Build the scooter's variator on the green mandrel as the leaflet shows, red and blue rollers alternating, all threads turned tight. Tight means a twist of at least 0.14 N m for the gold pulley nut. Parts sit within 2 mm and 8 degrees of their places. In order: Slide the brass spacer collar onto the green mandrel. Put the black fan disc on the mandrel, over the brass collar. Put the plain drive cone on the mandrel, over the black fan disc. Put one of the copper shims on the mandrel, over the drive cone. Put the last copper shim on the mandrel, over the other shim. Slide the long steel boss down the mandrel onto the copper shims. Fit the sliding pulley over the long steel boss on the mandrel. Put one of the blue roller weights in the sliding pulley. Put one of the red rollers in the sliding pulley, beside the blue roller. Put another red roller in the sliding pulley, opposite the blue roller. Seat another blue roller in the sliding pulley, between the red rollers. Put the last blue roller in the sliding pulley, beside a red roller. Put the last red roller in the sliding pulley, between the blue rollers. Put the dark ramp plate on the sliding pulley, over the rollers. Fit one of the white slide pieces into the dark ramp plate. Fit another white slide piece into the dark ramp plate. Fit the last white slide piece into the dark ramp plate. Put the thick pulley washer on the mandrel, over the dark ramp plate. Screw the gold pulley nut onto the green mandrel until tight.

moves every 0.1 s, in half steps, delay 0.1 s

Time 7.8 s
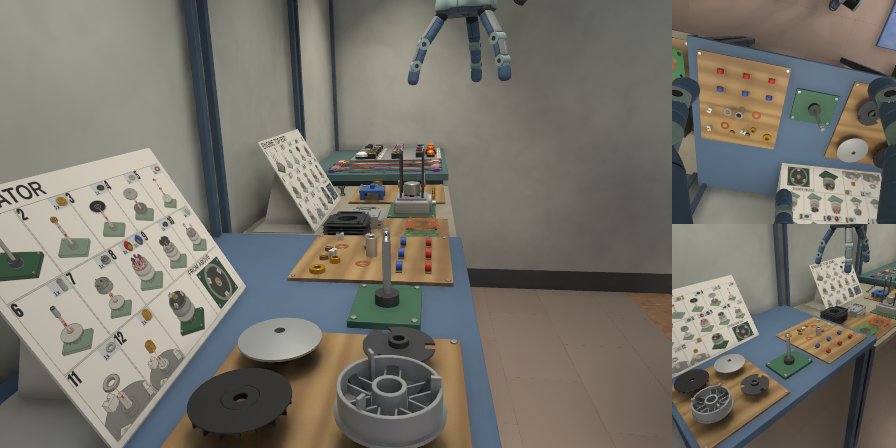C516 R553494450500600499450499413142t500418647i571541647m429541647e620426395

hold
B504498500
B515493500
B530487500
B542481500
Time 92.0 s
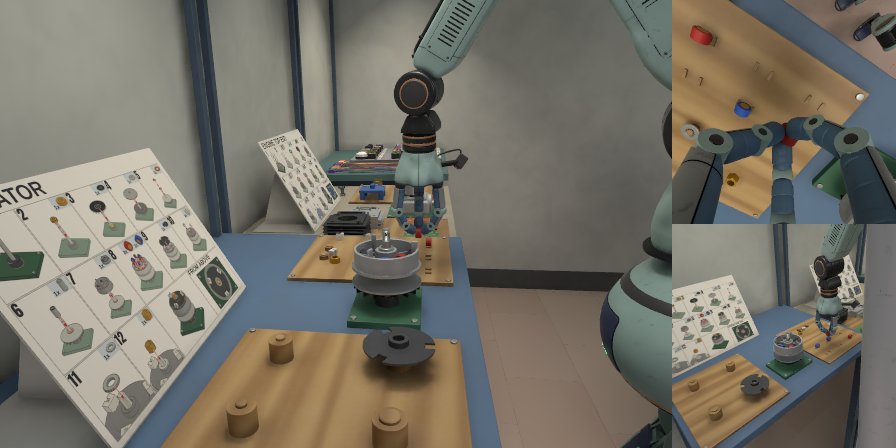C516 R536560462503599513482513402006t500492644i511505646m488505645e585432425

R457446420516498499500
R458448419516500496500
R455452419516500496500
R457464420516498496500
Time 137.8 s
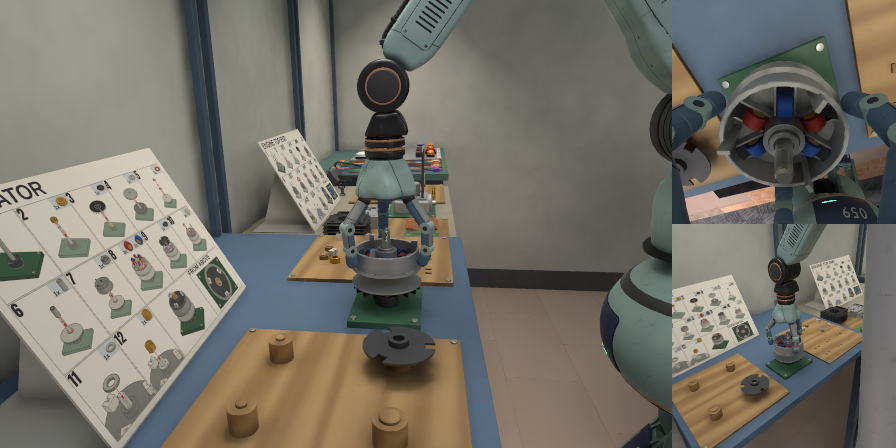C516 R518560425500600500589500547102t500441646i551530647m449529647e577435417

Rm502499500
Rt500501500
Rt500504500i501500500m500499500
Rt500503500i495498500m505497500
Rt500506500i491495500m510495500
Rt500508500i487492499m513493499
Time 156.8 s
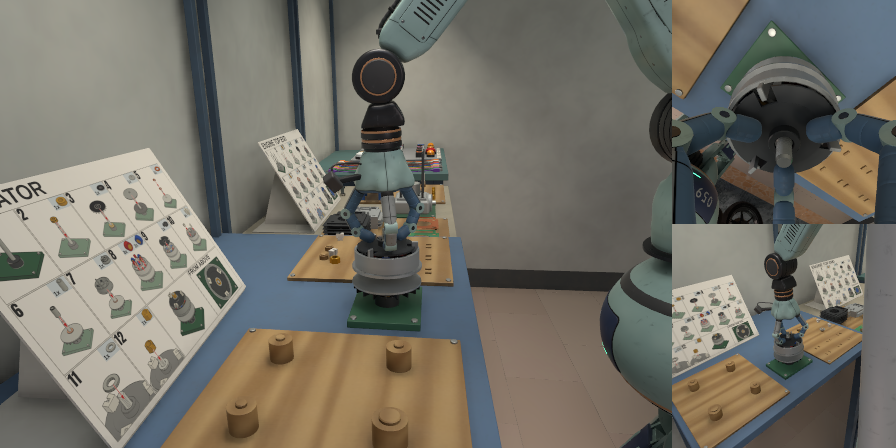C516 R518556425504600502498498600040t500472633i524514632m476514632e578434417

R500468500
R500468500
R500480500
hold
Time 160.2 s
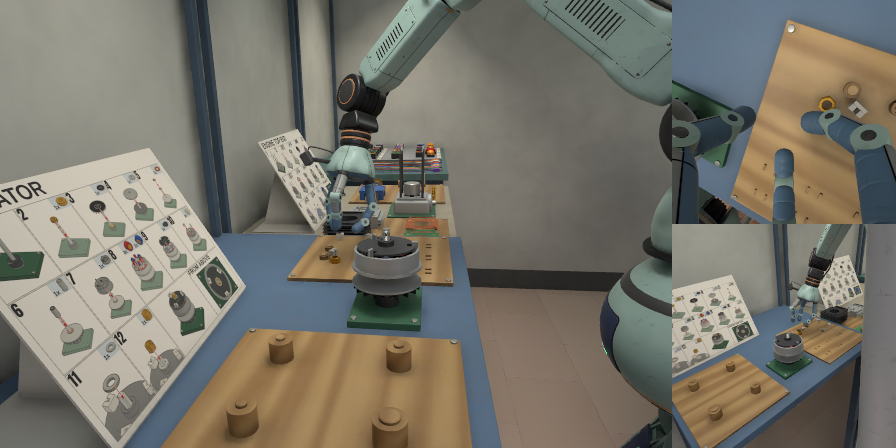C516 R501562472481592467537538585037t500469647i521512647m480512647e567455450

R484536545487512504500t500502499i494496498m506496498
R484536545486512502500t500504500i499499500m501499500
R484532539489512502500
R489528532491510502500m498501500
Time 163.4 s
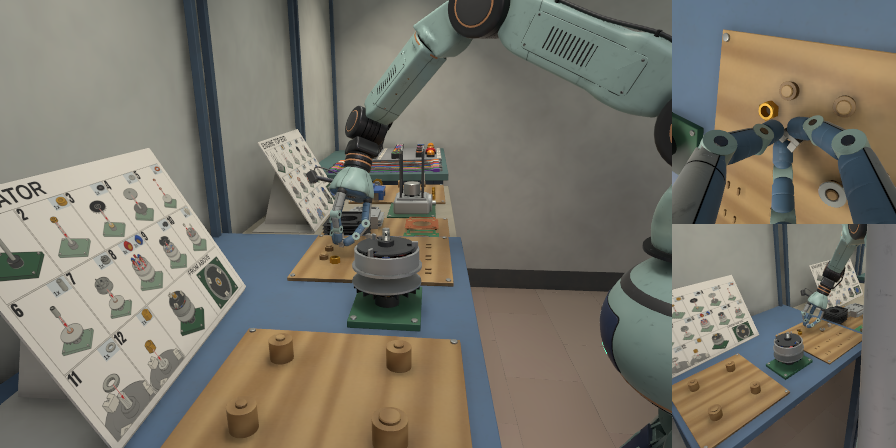C516 R502574486473586457545551573008t500491647i511506647m488506647e566468462

R508528503
R501520501i495498498m506499498
R500510500t500501499i498499499m502500499
Rt500499500i501501500m499500500
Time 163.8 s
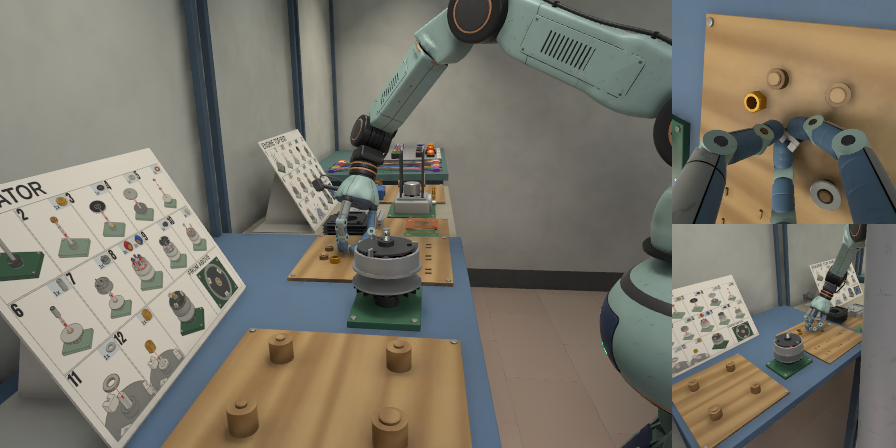C516 R503578487474586457546551573009t500491647i512506648m487507648e565470464

Rt500496500i503502500m497501500
Rt500495500i504502500m496502500
Rt500490500i507505499m492505499
Ri505503499m496503499
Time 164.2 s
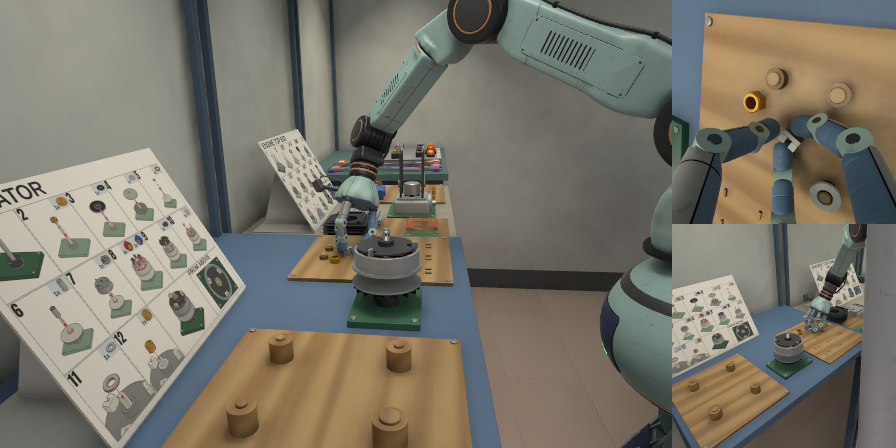C516 R503578487474586457546551573022t500483647i517509647m482509647e565470464

Ri503502499
Ri500501500m501500500
Rm501500500
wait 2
R500490500
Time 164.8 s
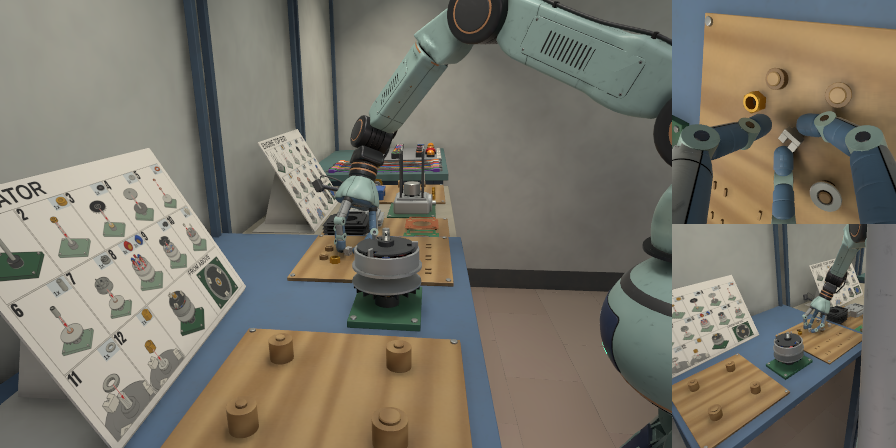C516 R503578487474586457546551573026t500479647i518511647m482510647e565470464

R499480499504500499500
R497478497525500485500
R497482494545500472500
R496484493558500466500
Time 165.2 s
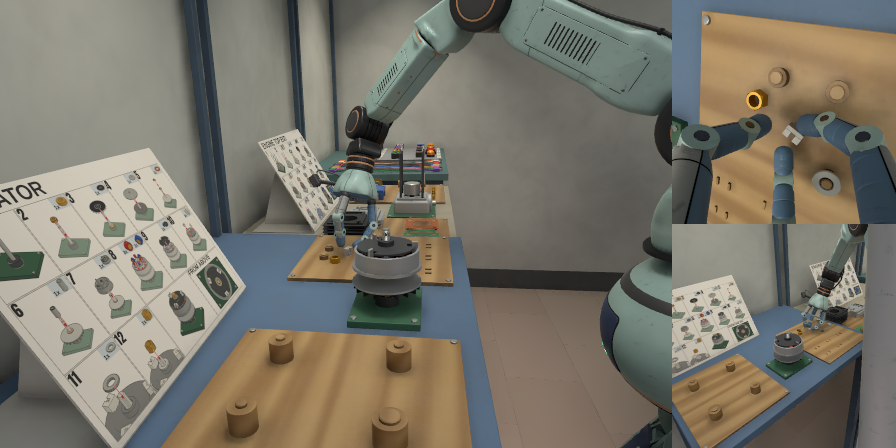C516 R503574487484595473550532580026t500479647i518511647m482510647e564463457

R495488494558500466500
R494492497538500479500
hold
hold
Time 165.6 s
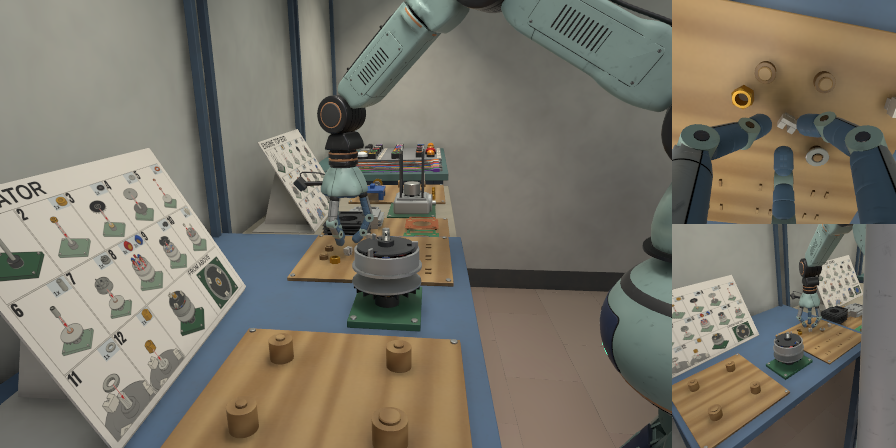C516 R503572487500600499553501585026t500479647i518511647m482510647e561459447

hold
hold
Rt500491503i508504503m493505503
Rt500472506i525514506m476514506
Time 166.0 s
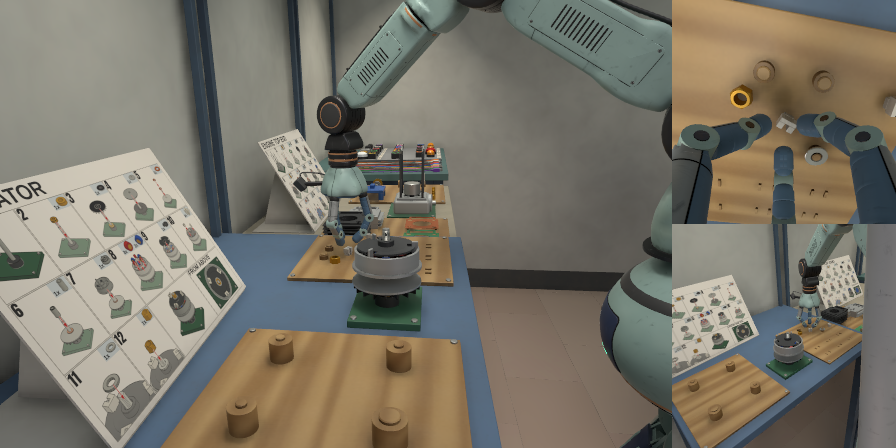C516 R503572487500600500553500585029t500477647i519512648m480511647e561459447

Rt500457504i542524503m459524503
Rt500452497i544525497m456525497
Rt500467495i531518494m469518494
Rt500480495
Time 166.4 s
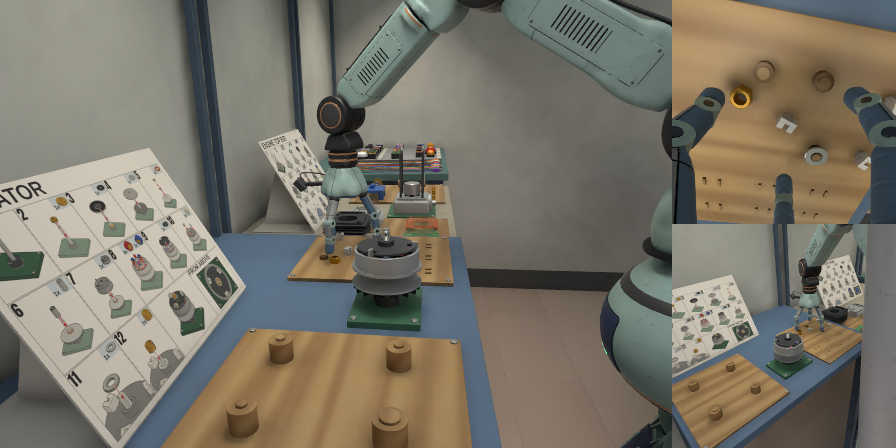C516 R503572487500600500553500585135t500425649i565538649m435537649e561459447

hold
Ri502501499
Rt500506499i495497499m504498499
R503496500500506500500t500513500i490494500m510494500
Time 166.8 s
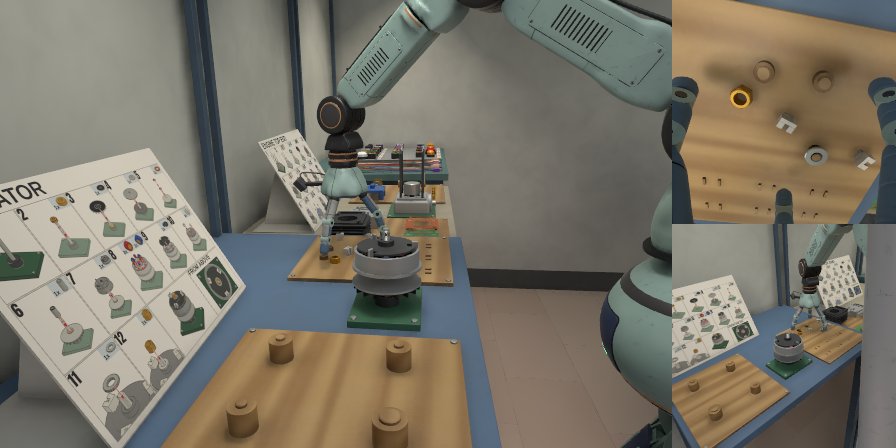C516 R503572487500600500553500585142t500419647i569540647m431540647e561459447

R506494500500514500500t500512500m510494500
R508498500500516500500t500510500i491495500m510494500
R507502499500514500500t500506500i491495500m510495500
R506504500500516500500t500505500i491495500m510495500
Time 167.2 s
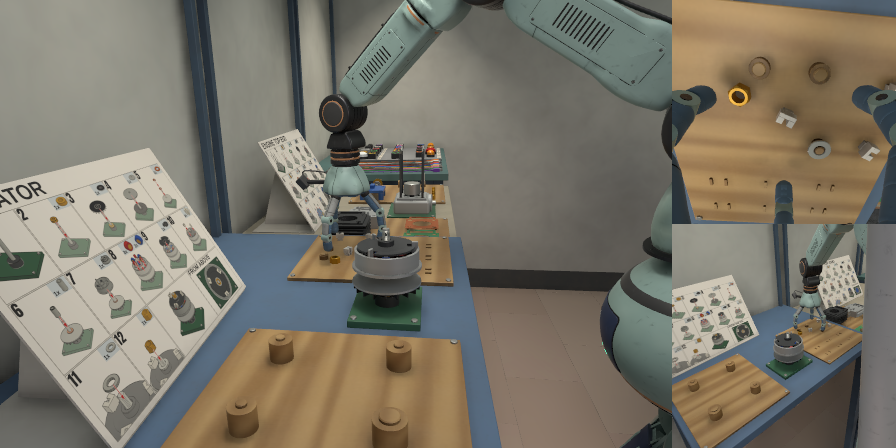C516 R504572487500600500563501578113t500434647i555532647m446532647e562458447

R503504500500516500500t500505500i491495500m510494500
R503506500500516500500t500507500i491495500m510494500
R503506500500516500500t500508500i491495500m510494500
R503508500500516500500t500508499i491495499m510494498
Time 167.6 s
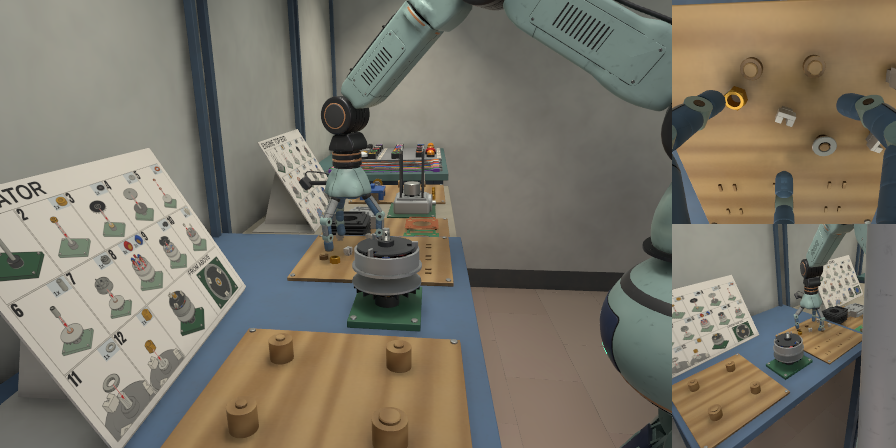C516 R505573487500600500571501571093t500441647i546527647m456525647e562458447

R501508499500516500500t500508500i491494498m510494494
R501508499500516500500t500508500i490494494m510494490
R501506499500516500500t500508500i490494490m511494488
R500506500500514500500t500511495i489494488m510494491
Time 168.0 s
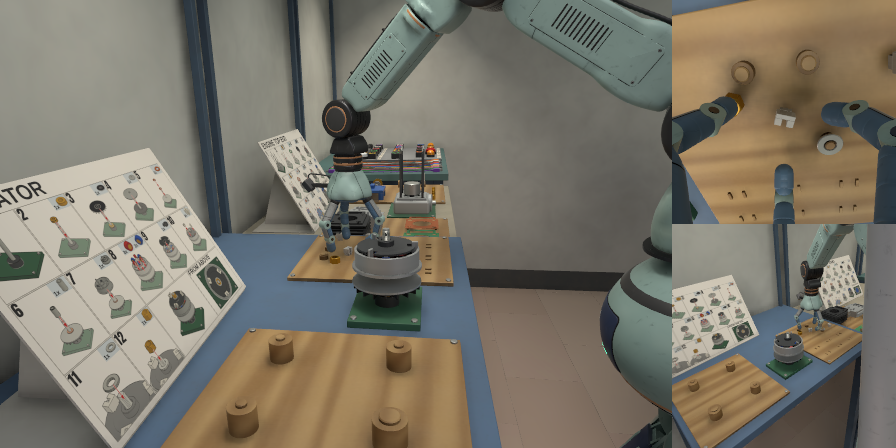C516 R505575486500600500579501561065t500451647i533519641m470517637e561459448

R500508500500514500500t500512491i490495491m509495495
R500508500500514500500t500512489i491495496m502499499
R500506500500514500500t500513491i498498499m503498500
R500506500500514500500i497498499
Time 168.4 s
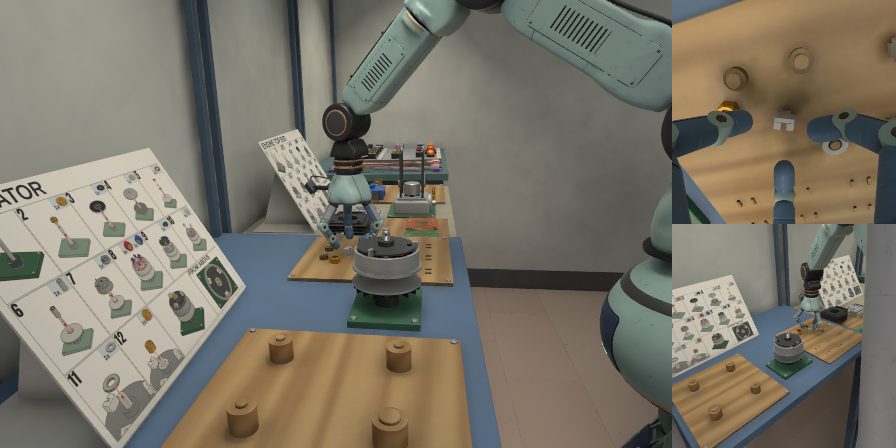C516 R505576487500600500585500552042t500468635i523513633m477514633e561460448

R500506500500514500500t500507497i498499500
R500504500t500503500i499500500
Rt500495502i496498498m504498498
Rt500495501i499499500m501500500
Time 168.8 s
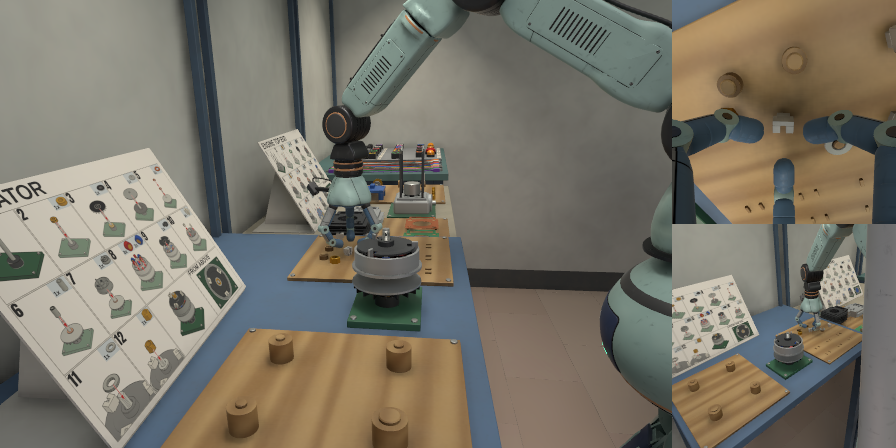C516 R505577487500600500588500547035t500472634i521513632m479512632e561460448

Rt500503499
R500498500t500506498m498501501
R501482499
R503472497500502500500m499500500
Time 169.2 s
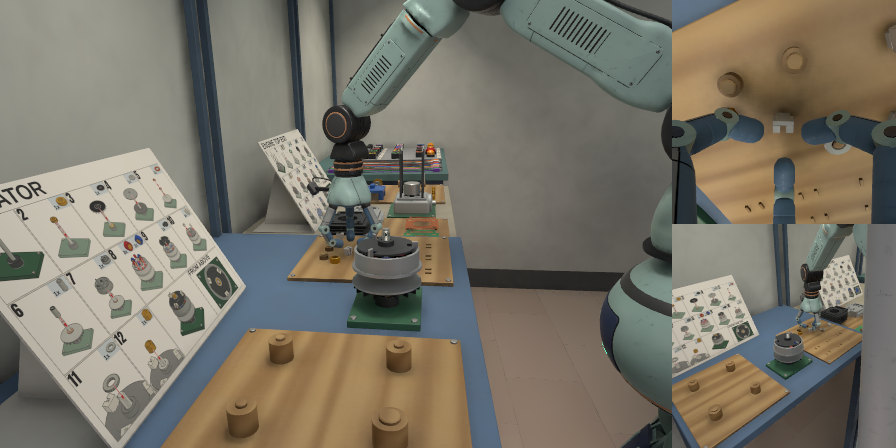C516 R505576486500600500588500547033t500475633i521512633m479512633e561459448

R503494497500506500500
R500524497500508500500
R499524499500506500500
hold
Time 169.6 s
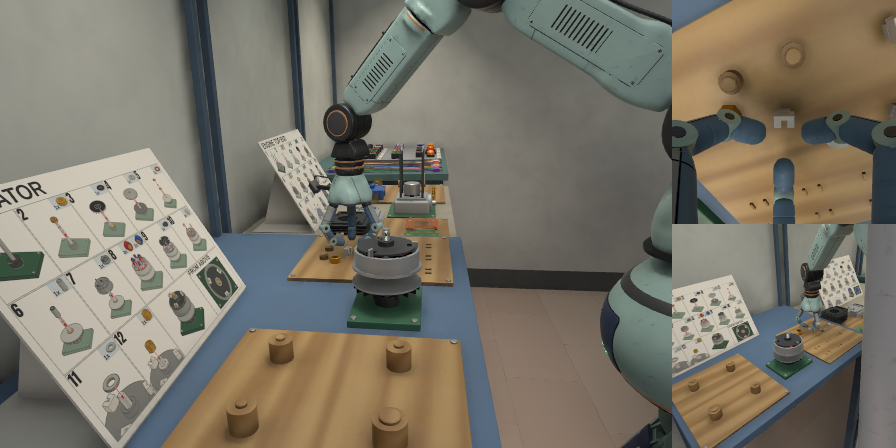C516 R506577486500600500590500543033t500475633i521512633m479512633e561460448

hold
hold
R500512500
R500522500
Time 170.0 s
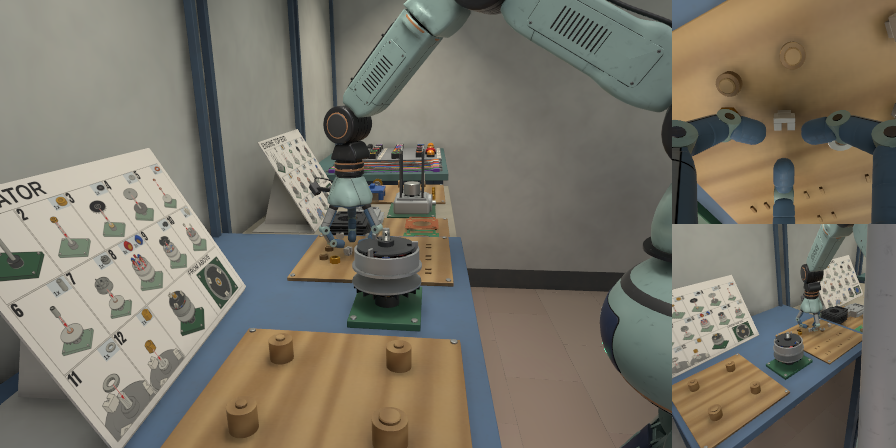C516 R506578486500600500590501543033t500475633i521512633m479512633e561460448

R500524500
R500518500
R500510500
hold
